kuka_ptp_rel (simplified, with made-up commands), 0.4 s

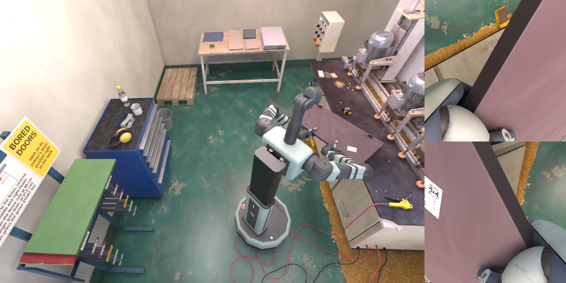R joints 73 33 66 103 -15 60 91, 595 -87 132, 97 18 19, 19 1 -98, 13, tips 13 30 102, 18 55 105, 5 55 104, -10 54 102. L joints 76 33 62 104 -16 63 91, 589 90 133, 97 -17 19, -20 -3 98, 12, tips 13 -26 103, 18 -51 106, 2 -51 105, -10 -50 102. Torso joints 824. Base. Camera -711 -405 1452, 34 55 -77, 80 -60 -8

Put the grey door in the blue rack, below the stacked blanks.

R: PTP_REL {A1 0.06, A2 -0.03, A3 -0.09, A4 0.08, A5 -0.08, A6 0.10, A7 -0.02}
R: GRIP(0.0)
L: PTP_REL {A1 0.09, A2 0.02, A3 -0.15, A4 0.10, A5 -0.13, A6 0.05, A7 -0.01}
L: GRIP(0.0)
L: SET_middle({middle_x -0.4, middle_y -1.1, middle_z 1.3})
SET_base({forward -30.9, left -67.8, turn_left 8.45})
